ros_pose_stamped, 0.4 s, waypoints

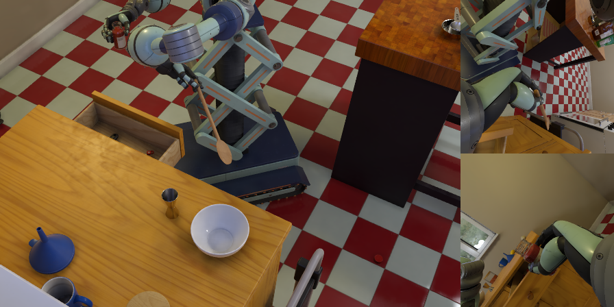R 425 -12 929, 0 100 -1, 100 0 5, 36, tips 15 21 124, 21 72 125, 3 72 125, -12 72 122. L 222 352 948, -42 87 -25, 59 47 65, 0, tips 21 -48 122, 23 -67 128, 4 -55 124, -10 -43 56. Camera 441 1560 2081, -17 -62 -77, -96 27 0
right_pose: {position: {x: 0.4253, y: -0.0122, z: 0.9295}, orientation: {x: -0.487, y: -0.515, z: -0.510, w: 0.487}}
right_gripper: {position: 0.0361}
right_thumb: {thumb_x: 0.0148, thumb_y: 0.0208, thumb_z: 0.1242}
right_index: {index_x: 0.0207, index_y: 0.0719, index_z: 0.1249}
right_middle: {middle_x: 0.0035, middle_y: 0.0717, middle_z: 0.1254}
right_ring: {ring_x: -0.0125, ring_y: 0.0716, ring_z: 0.1217}
left_pose: {position: {x: 0.2219, y: 0.3520, z: 0.9478}, orientation: {x: -0.151, y: -0.778, z: -0.491, w: 0.363}}
left_gripper: {position: 0.0000}
left_thumb: {thumb_x: 0.0206, thumb_y: -0.0477, thumb_z: 0.1218}
left_index: {index_x: 0.0227, index_y: -0.0672, index_z: 0.1284}
left_middle: {middle_x: 0.0040, middle_y: -0.0546, middle_z: 0.1241}
left_ring: {ring_x: -0.0101, ring_y: -0.0433, ring_z: 0.0555}

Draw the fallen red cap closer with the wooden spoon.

right_pose: {position: {x: 0.4245, y: -0.0126, z: 0.9296}, orientation: {x: -0.488, y: -0.514, z: -0.510, w: 0.488}}
right_gripper: {position: 0.0210}
right_thumb: {thumb_x: 0.0146, thumb_y: 0.0437, thumb_z: 0.1182}
right_index: {index_x: 0.0212, index_y: 0.0620, index_z: 0.1233}
right_middle: {middle_x: 0.0039, middle_y: 0.0640, middle_z: 0.1230}
right_ring: {ring_x: -0.0121, ring_y: 0.0678, ring_z: 0.1206}
left_pose: {position: {x: 0.1613, y: 0.3676, z: 0.8741}, orientation: {x: -0.163, y: -0.778, z: -0.440, w: 0.418}}
left_thumb: {thumb_x: 0.0225, thumb_y: -0.0587, thumb_z: 0.1164}
left_index: {index_x: 0.0211, index_y: -0.0545, index_z: 0.1258}
left_middle: {middle_x: 0.0041, middle_y: -0.0549, middle_z: 0.1243}
left_ring: {ring_x: -0.0101, ring_y: -0.0429, ring_z: 0.0559}
